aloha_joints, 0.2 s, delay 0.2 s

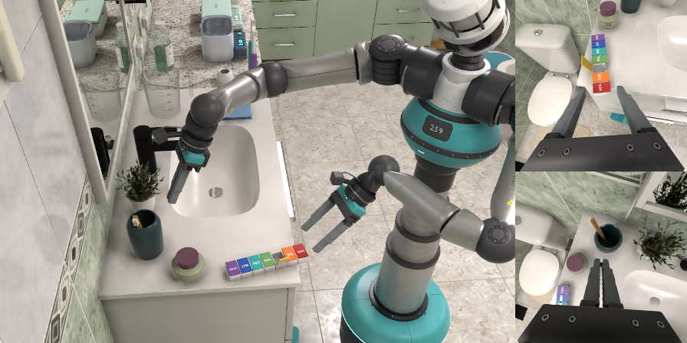R joints 73 50 -56 71 -123 85 46, 570 -384 1042, 40 -17 -90, -51 -86 -7, 4. L joints 60 16 -89 118 -161 80 70, 383 -119 938, 60 -36 -72, -52 -85 -1, 60. Torso joints 287. Camera 1097 319 1868, -57 -49 -66, -65 76 0
[1.048, 0.277, -1.562, 2.054, -2.804, 1.400, 1.214, 0.75, 1.269, 0.878, -0.974, 1.244, -2.149, 1.481, 0.797, 0.05, 0.287]

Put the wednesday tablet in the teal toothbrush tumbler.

[1.092, 0.311, -1.535, 2.239, -2.748, 1.546, 1.261, 0.75, 1.245, 0.873, -0.972, 1.130, -2.199, 1.312, 0.720, 0.00, 0.287]
